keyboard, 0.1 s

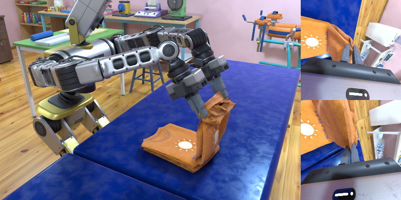R 147 387 714, 48 83 -28, 68 -55 -48, 5. L 237 387 844, 43 83 -35, 68 -55 -48, 10. Base. Camera 615, -1 43 90, 100 1 0

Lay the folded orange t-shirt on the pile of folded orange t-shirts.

R> d3 f5 s3 l1 L> d3 f4 s4 k1 l1 x2
